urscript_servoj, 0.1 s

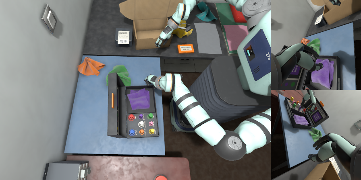R joints 49 77 -50 122 77 -55 43, 469 -214 162, 7 5 -100, 82 57 8, 26, tips 13 20 104, 17 59 105, 3 58 105. L joints 81 47 -77 95 84 -58 45, 539 48 147, -4 2 -100, -74 68 4, 22, tips 13 -22 104, 18 -57 105, 3 -56 105. Torso joints 266. Base. Camera 647 379 870, -2 -39 -92, -100 1 2
servoj([0.8609, 1.3393, -0.8712, 2.1297, 1.3366, -0.9591, 0.7491]) # right
rq_move(172) # right
set_thumb([0.013, 0.020, 0.104]) # right
set_index([0.017, 0.059, 0.105]) # right
set_middle([0.003, 0.058, 0.105]) # right
servoj([1.4115, 0.8125, -1.3386, 1.6573, 1.4712, -1.0078, 0.7873]) # left
rq_move(186) # left
set_thumb([0.013, -0.022, 0.104]) # left
set_index([0.018, -0.057, 0.105]) # left
set_middle([0.003, -0.056, 0.105]) # left
set_torso([0.266])
set_base([0.000, 0.000, 0.0000])

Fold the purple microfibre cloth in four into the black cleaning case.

servoj([0.8607, 1.3393, -0.8712, 2.1292, 1.3369, -0.9583, 0.7482]) # right
set_index([0.017, 0.059, 0.106]) # right
set_middle([0.003, 0.059, 0.106]) # right
servoj([1.4372, 0.7605, -1.3680, 1.5820, 1.5191, -1.0762, 0.8800]) # left
rq_move(209) # left
set_thumb([0.013, -0.026, 0.104]) # left
set_index([0.018, -0.053, 0.105]) # left
set_middle([0.003, -0.051, 0.105]) # left
set_base([0.000, 0.000, -0.0001])
